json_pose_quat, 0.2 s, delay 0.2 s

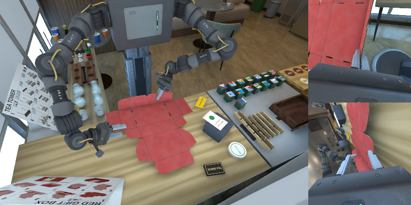R 575 -271 122, -19 88 -44, 5 -44 -90, 50. L 366 -3 56, 30 -57 -77, -95 -9 -30, 3. Base. Camera 1017 -266 787, -63 23 -74, 34 94 1
{"right": {"position": [0.575, -0.271, 0.122], "rotation": [0.525, -0.846, -0.072, 0.066], "gripper": 0.050}, "left": {"position": [0.366, -0.003, 0.056], "rotation": [0.100, 0.662, -0.668, 0.325], "gripper": 0.003}, "base": [0.000, 0.000, 0.000]}

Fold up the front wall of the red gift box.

{"right": {"position": [0.575, -0.276, 0.105], "rotation": [0.609, -0.784, -0.076, 0.093]}, "left": {"position": [0.342, 0.004, 0.067], "rotation": [0.129, 0.656, -0.653, 0.356], "gripper": 0.000}}
